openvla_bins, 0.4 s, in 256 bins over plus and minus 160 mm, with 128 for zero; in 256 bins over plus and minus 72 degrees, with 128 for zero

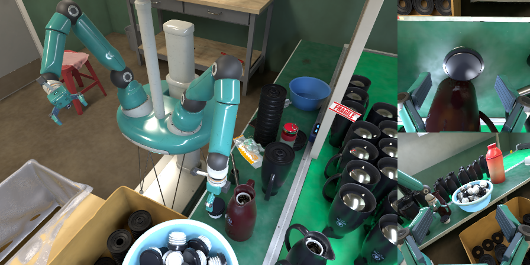R -446 -67 966, 63 58 -52, -74 64 -18, 96. L 67 258 1059, 2 72 69, 51 -60 61, 96. Camera 1011, -2 -72 -69

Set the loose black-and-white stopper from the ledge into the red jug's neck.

128 128 128 128 128 128 255 129 143 143 128 127 127 255
